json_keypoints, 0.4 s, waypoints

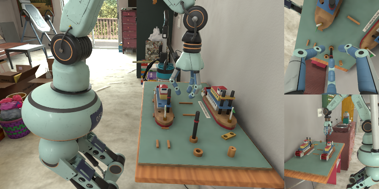R 417 -71 181, 0 0 -100, 100 2 0, 39, tips 0 -27 146, 24 13 146, -24 14 146. Base. Camera 316 -703 451, -9 90 -42, 99 11 1
{"arm": {"points": [417.1, -71.4, 301.0, 387.6, -71.5, 181.0, 446.4, -70.3, 181.0], "thumb": [0.0, -27.0, 146.2], "index": [24.1, 13.4, 146.5], "middle": [-24.1, 13.7, 146.3]}, "base": [0.0, 0.0, 0.000]}

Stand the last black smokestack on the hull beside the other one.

{"arm": {"points": [453.8, -137.5, 291.2, 425.1, -137.4, 171.0, 484.1, -137.6, 171.4], "thumb": [0.0, -27.1, 146.2], "index": [24.3, 13.3, 146.4], "middle": [-24.2, 13.8, 146.2]}}
